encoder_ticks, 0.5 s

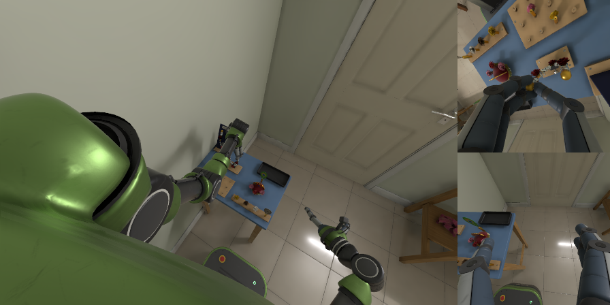R joints 16 -23 120 58 -78 44, 465 -188 275, 76 11 -64, 14 -99 0, 126, tips 0 -75 146, 12 74 147, -12 74 147. L joints 9 24 63 -17 -73 -129, 599 302 153, -17 -26 -95, 52 80 -32, 0, tips 0 8 145, 12 -10 147, -12 0 144. Torso joints 810. Base. Head 32 56. Camera 93 40 1024, 47 30 -83, 54 -84 0
2227,1787,3419,2703,1161,2550,126,0,-75,146,12,74,147,-12,74,147,2151,2320,2763,1857,1221,579,0,0,8,145,12,-10,147,-12,0,144,810,0,0,2048,2418,2681

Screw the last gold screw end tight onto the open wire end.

2227,1786,3419,2704,1161,2550,126,0,-75,146,12,74,147,-12,74,147,2149,2321,2763,1936,1286,318,0,0,1,142,12,-2,144,-12,0,144,810,0,0,2048,2417,2681
